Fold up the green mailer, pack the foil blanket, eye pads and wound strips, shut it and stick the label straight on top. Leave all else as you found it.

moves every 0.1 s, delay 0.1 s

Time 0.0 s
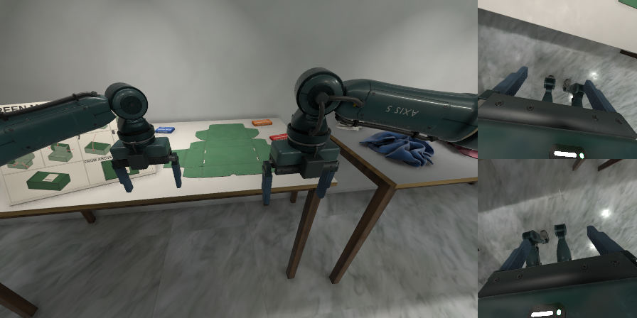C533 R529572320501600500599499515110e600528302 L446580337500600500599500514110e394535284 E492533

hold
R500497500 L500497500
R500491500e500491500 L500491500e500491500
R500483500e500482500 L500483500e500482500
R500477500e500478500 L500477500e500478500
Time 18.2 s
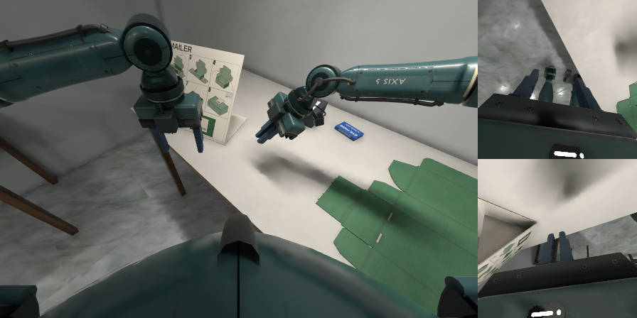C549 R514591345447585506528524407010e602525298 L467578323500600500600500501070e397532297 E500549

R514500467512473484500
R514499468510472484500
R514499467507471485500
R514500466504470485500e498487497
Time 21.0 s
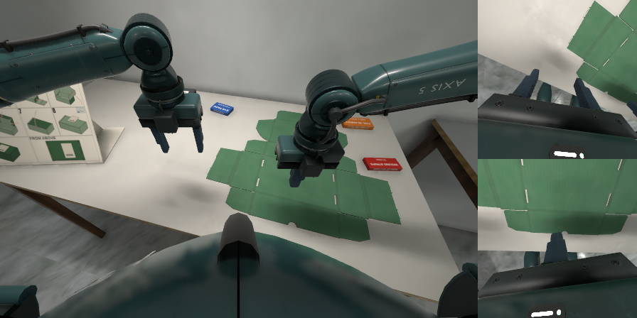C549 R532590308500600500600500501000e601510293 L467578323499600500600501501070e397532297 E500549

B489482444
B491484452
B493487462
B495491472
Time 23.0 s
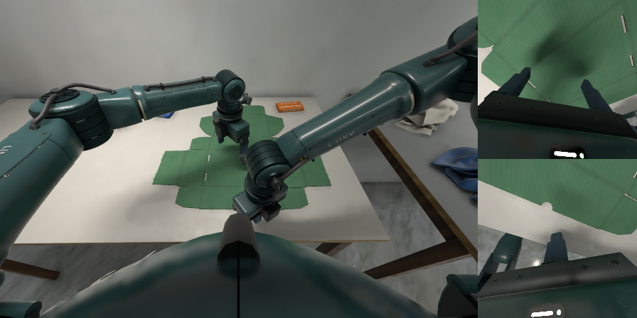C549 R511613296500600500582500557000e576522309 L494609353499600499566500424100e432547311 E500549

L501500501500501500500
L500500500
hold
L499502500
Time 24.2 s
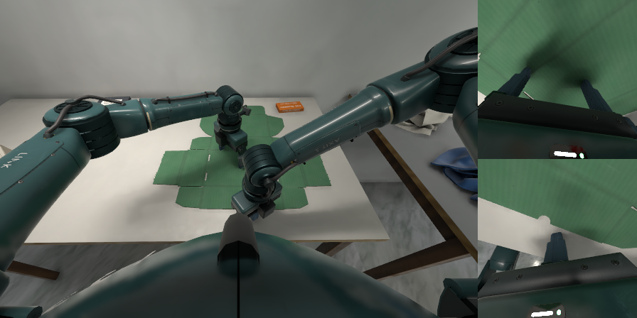C549 R510620301500600499582500557000e574527311 L493619354500600500564500423099e433552311 E500549

R500503510
hold
hold
hold
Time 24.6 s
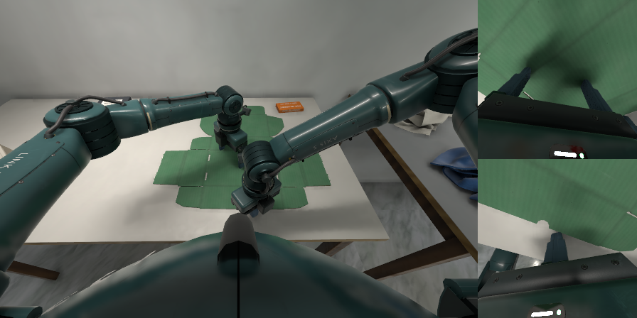C549 R510619303500600499582500557000e574527311 L493619355500600500564500423099e433552311 E500549

R500498507
R500493507
R500487508
R499482509
R499477513
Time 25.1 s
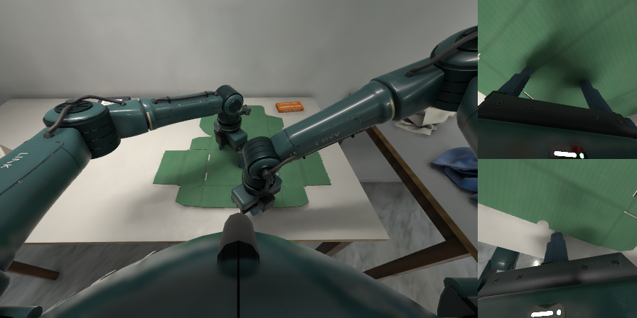C549 R510617304500600499582500557000e575525310 L493619355500600500564500423099e433552311 E500549

R499474518
R500475527e506484495
R500478534
R502487540503500502500
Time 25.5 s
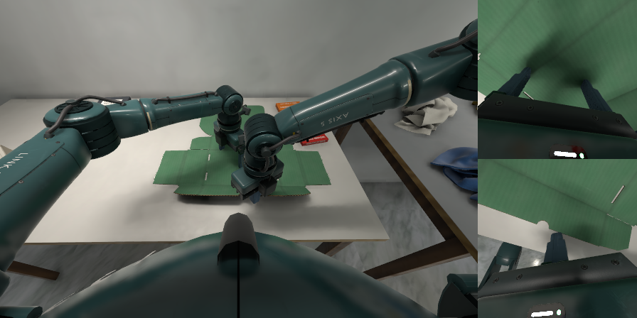C549 R510607309501600498582500557000e578520309 L493619355500600500564500423099e433552311 E500549

R504499542504500503500
R511507540507501506500
R516508535509501508500
R515507526508500507500
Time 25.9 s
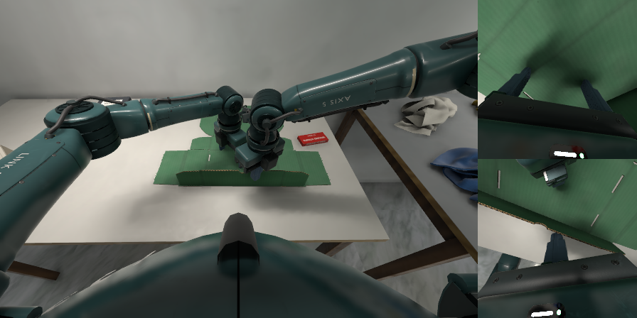C549 R512604324495600504582502557000e582521307 L493619355500600500564500423099e433552311 E500549

R508507518506500505500
R504507513505500503500
R505505508
R511498494497501497500
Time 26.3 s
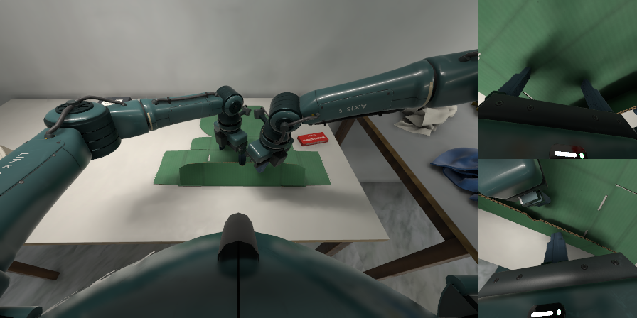C549 R515607332486598513582504558000e589524305 L493619355500600500564500423099e433552311 E500549

R516492479492501493500e504487495
R518495473493504494500
R518501474497507498500
R518507479501510503500
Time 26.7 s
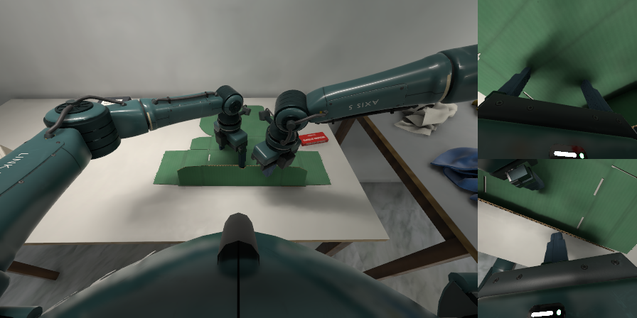C549 R520605325493600507583502555000e591520303 L493619355500600500564500423099e433552311 E500549

R518511483504512507500
R518512484506513509500
R518512485506514509500
R521513489503515508500
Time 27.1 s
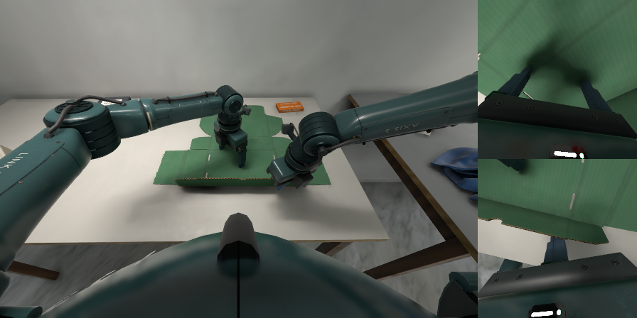C549 R528609316486598514591507541000e603523297 L493619355500600500564500423099e433552311 E500549

R525514493501515507500
R528515497499516506500e533523469
R528514500498515506500
R518510501499509503500
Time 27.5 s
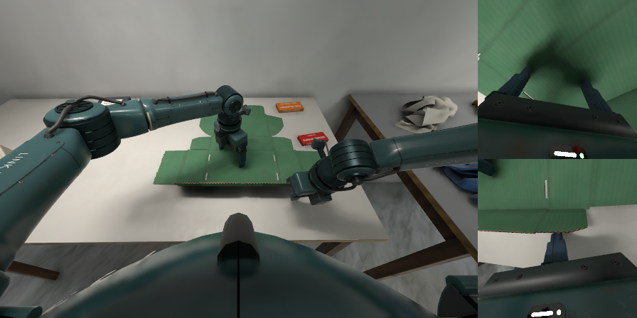C549 R539614312479596521597517519000e617531285 L493619355500600500564500423099e433552311 E500549

R506504501
hold
hold
hold
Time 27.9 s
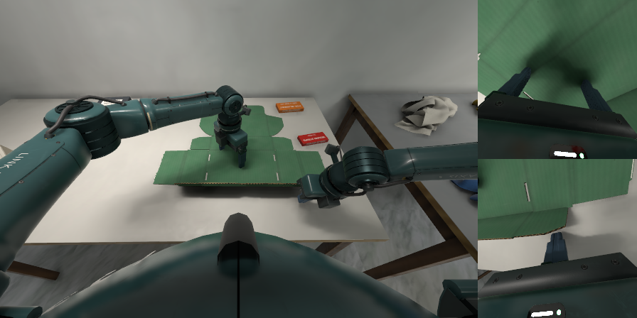C549 R543616312478595522597520511000e621534280 L493619355500600500564500423099e433552311 E500549

R500501502
R500501503500501500500
hold
R500501502
hold
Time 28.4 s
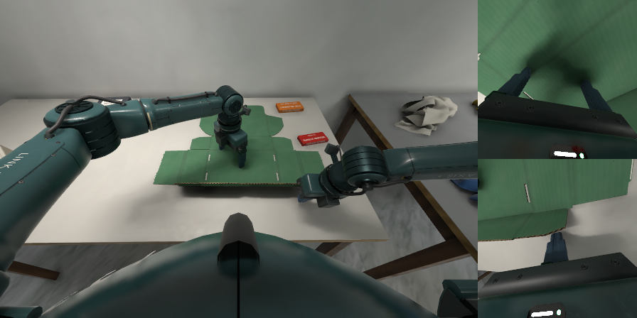C549 R543616313479595523598520510000e621534280 L493619355500600500564500423099e433552311 E500549

hold
R502502520499499500500
R503502538
R500497545
R496493544
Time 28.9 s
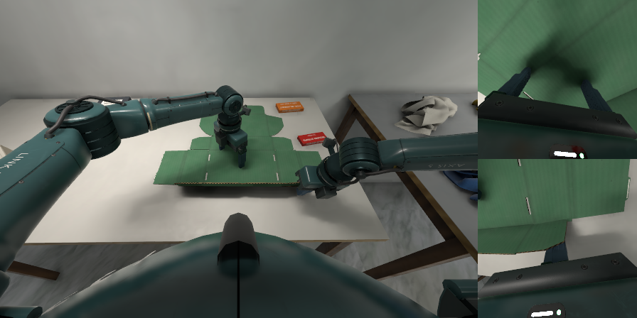C549 R544617321478595522597520511000e619533283 L493619355500600500564500423099e433552311 E500549

R484492539
R472494530e472493528
R462497517
R458500504
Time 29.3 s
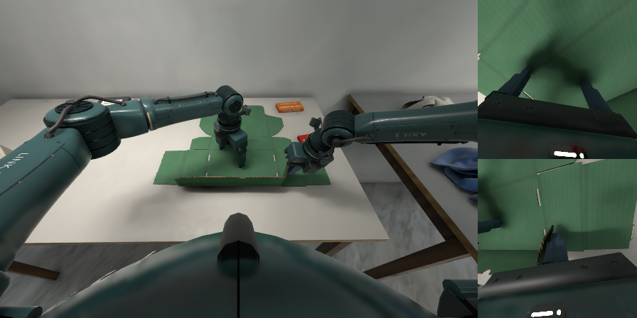C549 R537614336478595521597520511000e609531293 L493619355500600500564500423099e433552311 E500549

R462501489
R471501480
R483501484
R497501497
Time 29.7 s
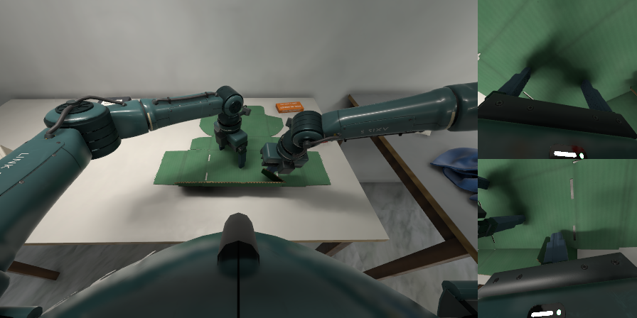C549 R521614333479595522598519511000e599531301 L493619355500600500564500423099e433552311 E500549

R517502514
R533502526
R538503525498503500500
R536503518496507498500e514498489
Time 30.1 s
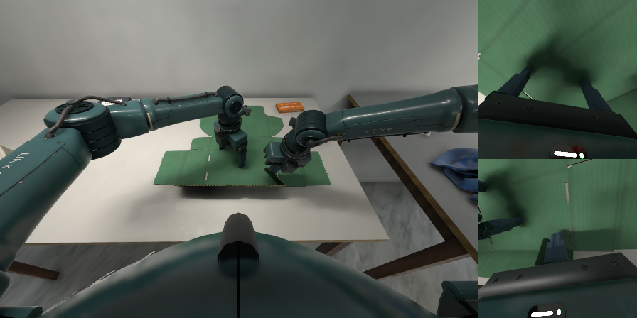C549 R527614337479595522597520511000e602531299 L493619355500600500564500423099e433552311 E500549

R531503513493511497500e504496496
R526502513491514496500
R524502516491515496500
R522503521492515496500
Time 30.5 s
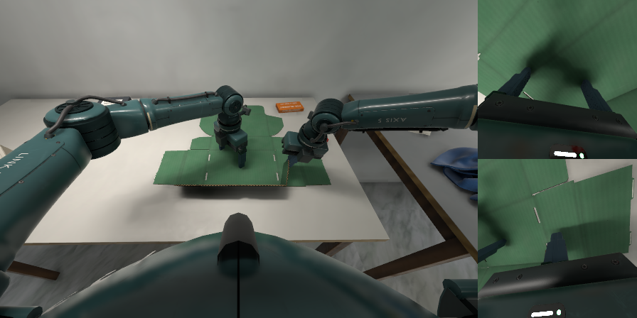C549 R541614343485598515599516494000e606530296 L493619355500600500564500423099e433552311 E500549

R521504530493516496500
R520505539494516496500
R520505543494516496500
R518505542494516496500
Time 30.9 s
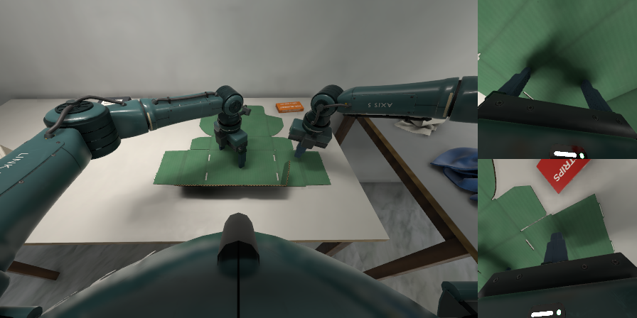C549 R550615356493600507595508469000e600532300 L493619355500600500564500423099e433552311 E500549

R514507535495513496500
R508509526497509497500
R500509515499505498500
R494508506
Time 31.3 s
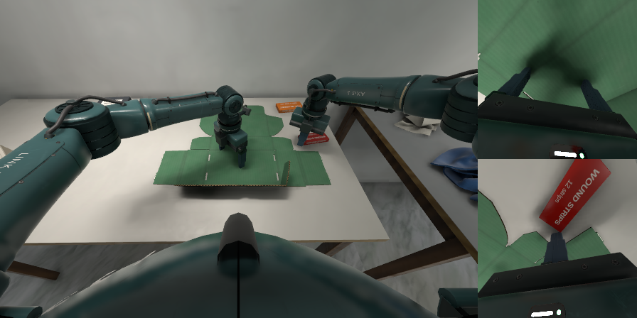C549 R555618370499600500587501451000e588538307 L493619355500600500564500423099e433552311 E500549

R491506502
R490503501
hold
R498501501
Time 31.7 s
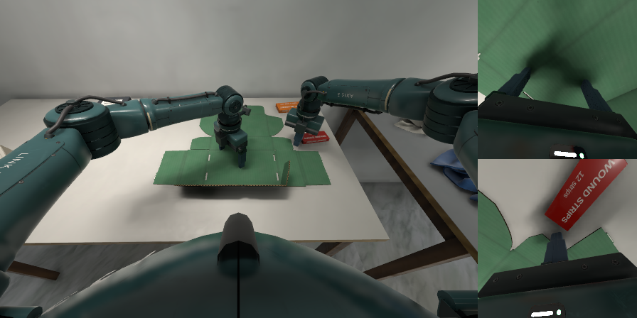C549 R552620371500600500587500450000e584540309 L493619355500600500564500423099e433552311 E500549

hold
hold
R497502501
R496503501
R495503501
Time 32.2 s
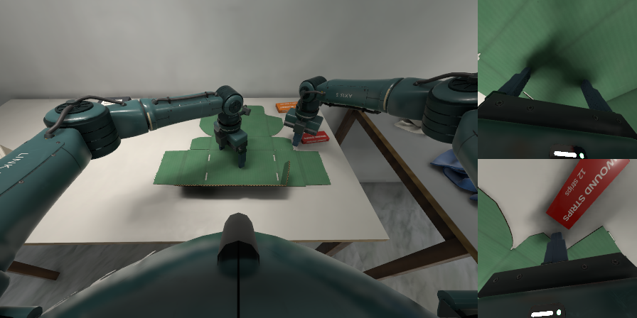C549 R552620371501600500587500450000e584540309 L493619355500600500564500423099e433552311 E500549

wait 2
R496502501
R496501501
R496498501
R495493501
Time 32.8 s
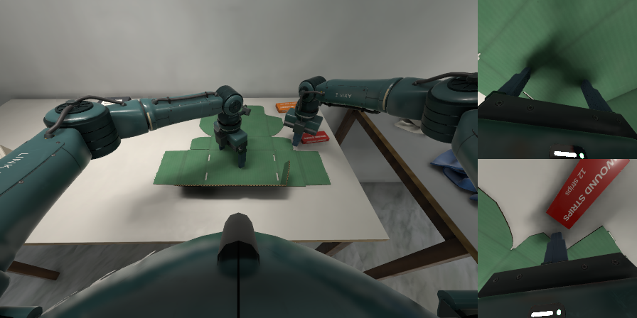C549 R551620371501600500587499450000e584539309 L493619355500600500564500423099e433552311 E500549

R494487501
R491483501
R487479501
R481477501
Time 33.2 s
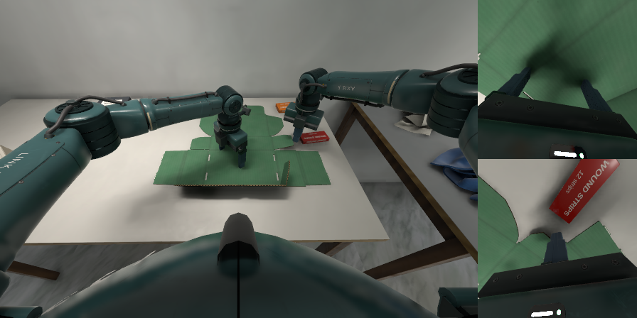C549 R550613371501600500587499450000e584537309 L493619355500600500564500423099e433552311 E500549

R471482501500500502500e487488504
R464490501500500504500
R462502501499499509500
R469511501499500514500
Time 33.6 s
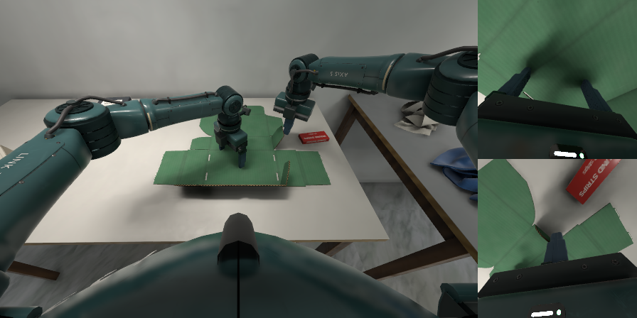C549 R538606371497600500587502450000e580532310 L493619355500600500564500423099e433552311 E500549

R474513501500500516500
R476515502500500516500
R478522502500500515500
R481526501500500513500
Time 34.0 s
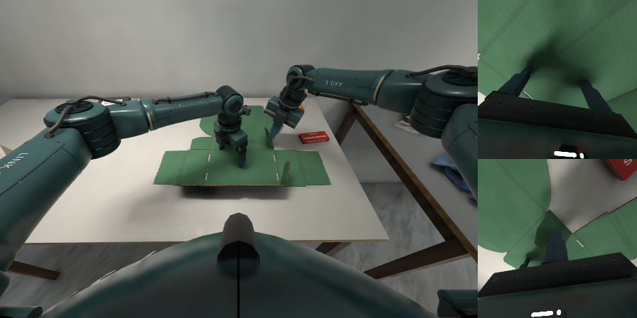C549 R527611371475597500584522450000e580538310 L493619355500600500564500423099e433552311 E500549

R488519501500500507500
R498505501500500501500
R512487501500500495500
R526475501500500489500
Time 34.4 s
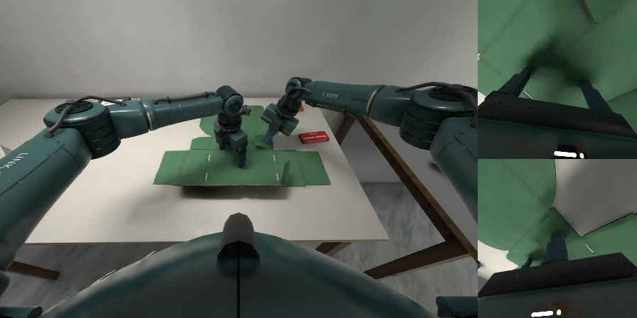C549 R524616371467595500582528450000e580545310 L493619355500600500564500423099e433552311 E500549

R534477501500500485500
R538485500499500483500
R541494498499500483500
R542500495499500486500e510485495
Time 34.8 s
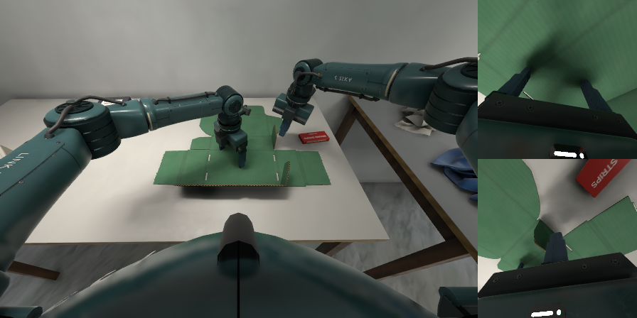C549 R539607371489599500586509450000e583535309 L493619355500600500564500423099e433552311 E500549

R542506486500500491500
R542509477500500497500
R542511471
R541511471
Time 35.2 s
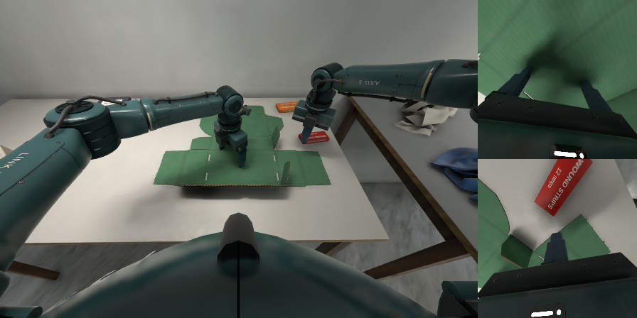C549 R557609363500600501587500450000e593531304 L493619355500600500564500423099e433552311 E500549

R540513471
R538516472
R529518477
R517519485
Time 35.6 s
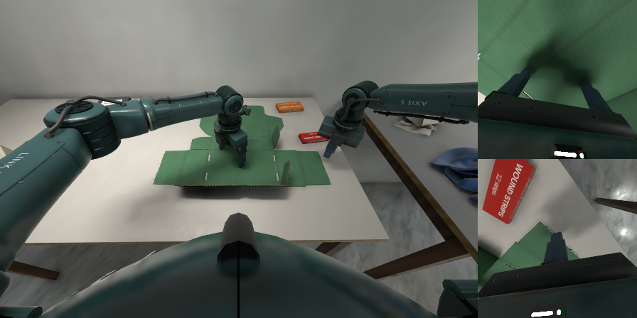C549 R574615351500600501587501450000e610531293 L493619355500600500564500423099e433552311 E500549

R504516493
R495510498
R490505501
R490503501
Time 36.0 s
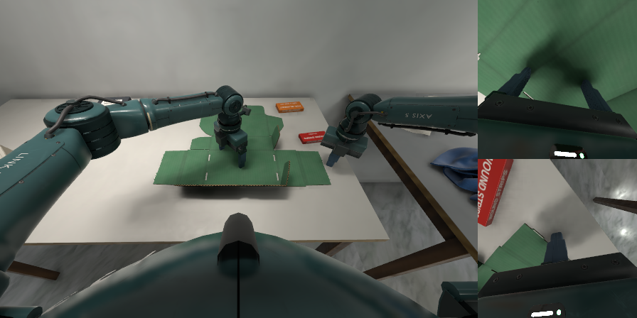C549 R576620347500600500587500450000e613533290 L493619355500600500564500423099e433552311 E500549

R492502501
hold
hold
R497502501
R496501501
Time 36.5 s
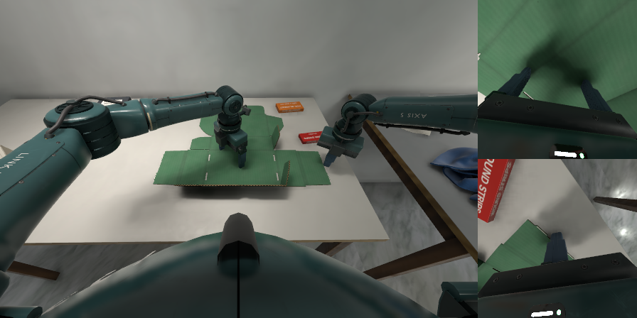C549 R573620347500600500587500450000e612533291 L493619355500600500564500423099e433552311 E500549

R495497501
R495492501
R494486501e499491500
R492483501
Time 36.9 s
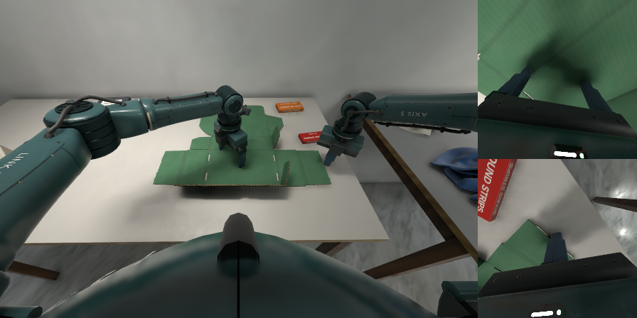C549 R573618347501600500587499450000e612533291 L493619355500600500564500423099e433552311 E500549

R488481501
R484480501
R480482501
R478486501
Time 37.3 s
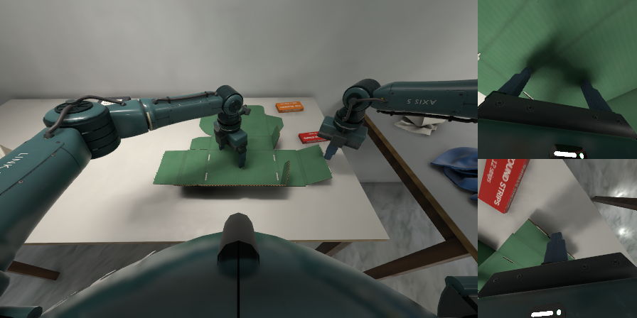C549 R570610347501600500587499450000e611528291 L493619355500600500564500423099e433552311 E500549

R477489501
R476490501
R475485501
R474478502
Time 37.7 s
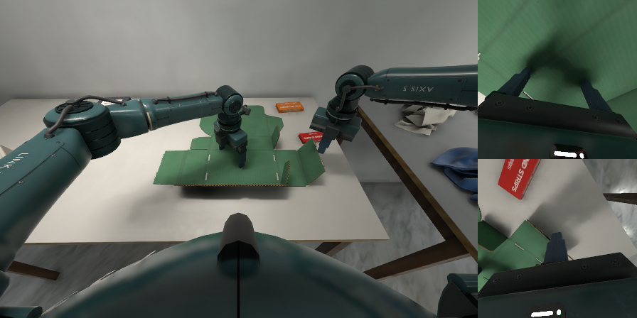C549 R562603347501600500587500450000e608525293 L493619355500600500564500423099e433552311 E500549

R469477502500500502500e486487508
R464480502500500504500e484487509
R459486502500500509500
R456493502500500514500
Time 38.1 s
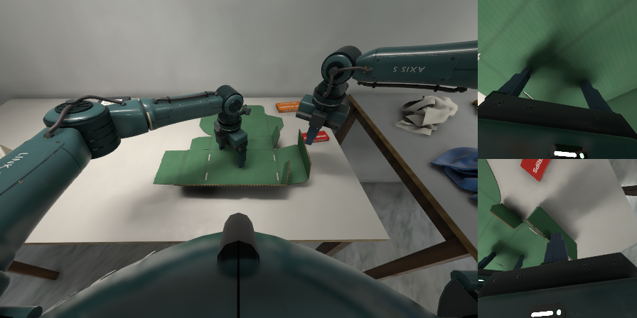C549 R549593347498600500587502450000e602520296 L493619355500600500564500423099e433552311 E500549

R458501502500500515500
R467504502500500512500
R495501502500500503500
R524495502500500494500
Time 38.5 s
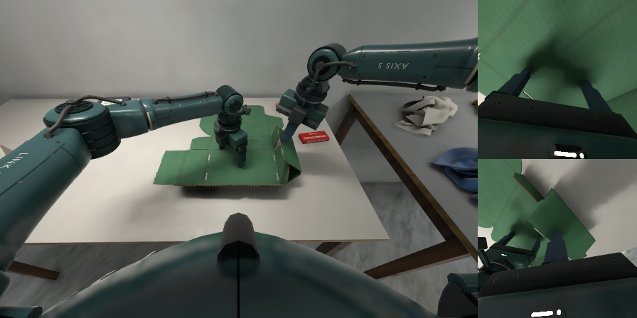C549 R531592347479598500585518450000e599523299 L493619355500600500564500423099e433552311 E500549

R536489502500500490500
R536484501499500490500
R534480501499500489500e505483491
R530478501500500490500
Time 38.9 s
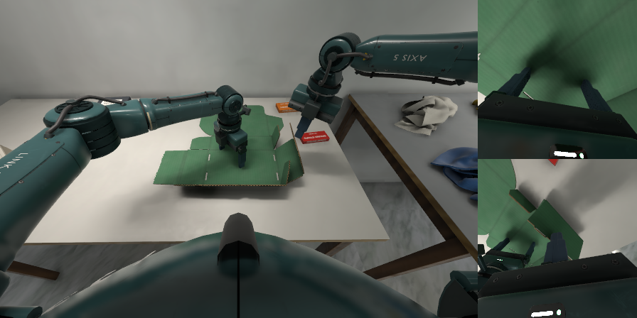C549 R544587347490600500586509450000e603520296 L493619355500600500564500423099e433552311 E500549

R518486501500500493500
hold
hold
R500501502
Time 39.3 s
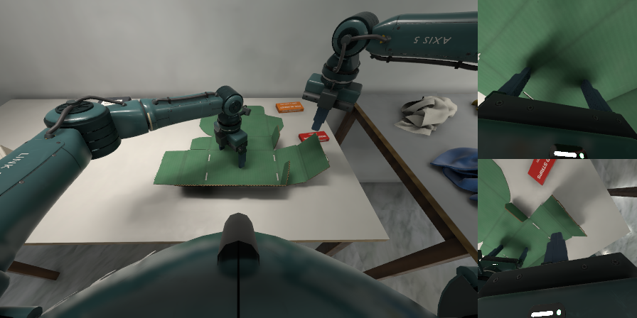C549 R552581347500600500587500450000e604515294 L493619355500600500564500423099e433552311 E500549

R498501501500499500516 L499511498
R486504500500489500500 L499498498500500500500
R472506498500479500531 L498484497500499500485
R466507496500475500500 L492472492
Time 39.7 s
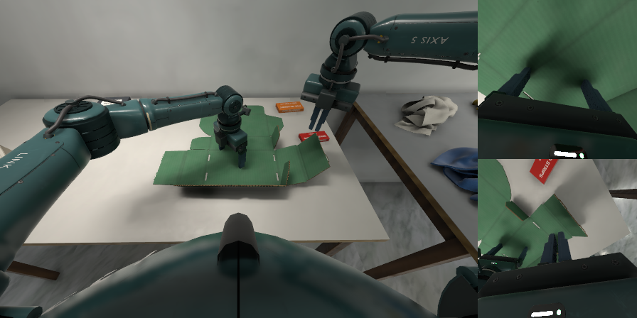C549 R549581347500600500590500456010e602516294 L492619354500600500564500423100e432552310 E500549

R466507496500474500528 L485471483500499500473
R467510496500473500500 L482474479e472483496
R468514497500473500525 L481475479500498500476
R470521497500473500500e478508514 L481477478
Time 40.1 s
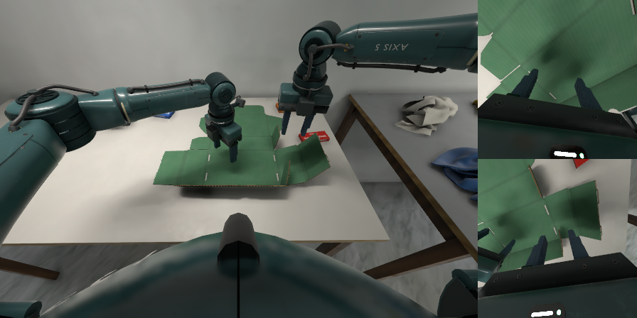C549 R535585345500600500600500494046e594517300 L487607348500600500565500424069e423546309 E500549

R471527497500472500521 L480480476500499500478
R472531497500471500500 L478485472502498497500
R472532497500471500519 L475489467505498494478
R474532498501472500500 L473494463507498492500
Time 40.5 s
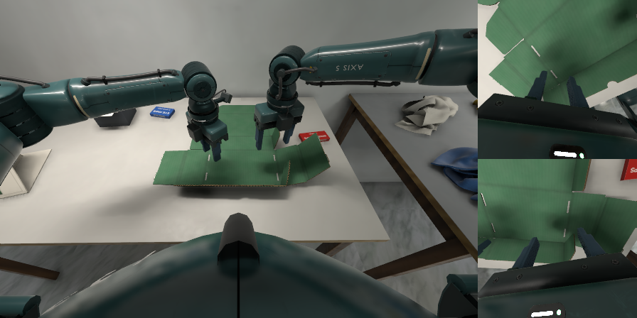C549 R522595343500600499593500536076e585523306 L478598337502600502568500426038e409541304 E500549

R477533498501474500500 L472499461508498491480
R485536498500484500500 L472501461508498491500
R492536499500494500500 L473503462507498492486
R498529500 L479509470506498493500
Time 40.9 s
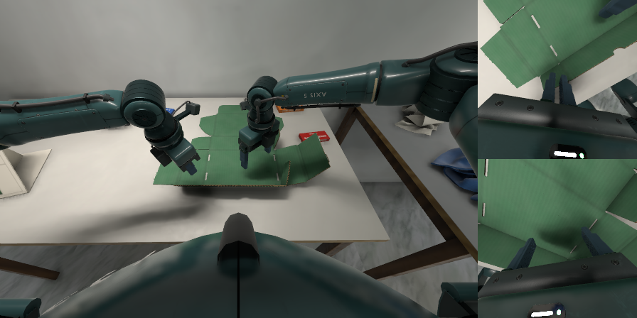C549 R512610342500600500575500567090e576532310 L466597320514598515570501428008e387543289 E500549

R500521500e497509501 L486517481504499495500
R500516500e497506501 L493527492502500498500
R500513500e497505501 L499533500
R500513500 L501536505
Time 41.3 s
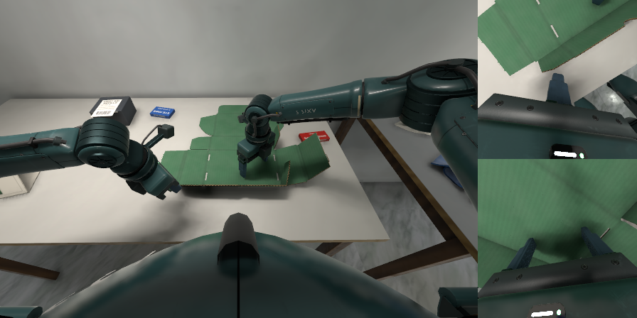C549 R512619343500600500574500567090e574536312 L460604311522595522571500430000e377546275 E500549

L502535509
L500522522e507506509
L499508536e508498513
L502497543
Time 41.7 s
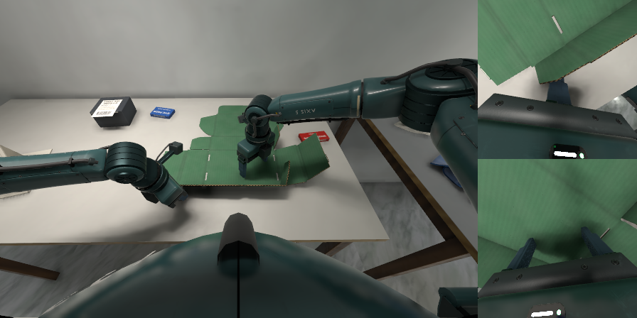C549 R512619343500600500574500567090e574536312 L460617316521595522571500430000e379552278 E500549

L507493542
L518492537
L528494529
L536496516
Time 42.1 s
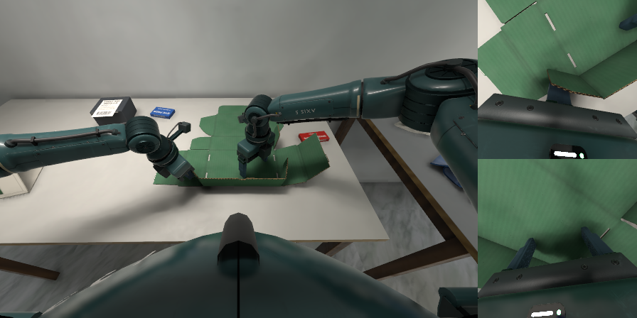C549 R512619343500600500574500567090e574536312 L464615333521595522571500429000e386551287 E500549

L539499503
L537501489e522503517
L531501481500500499500e517501512
L518501486
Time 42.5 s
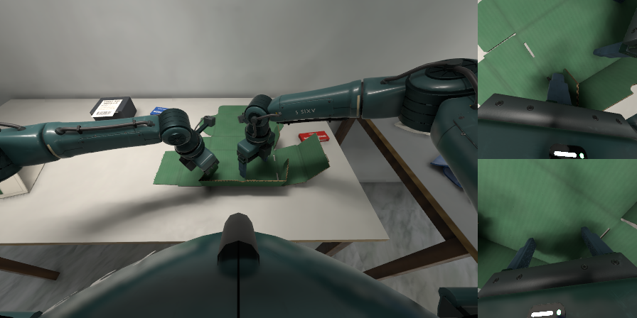C549 R512619343500600500574500567090e574536312 L480614334521595522571500430000e398553297 E500549

L503501497
L483502513
L467502525499500500500
L458503525497500502500
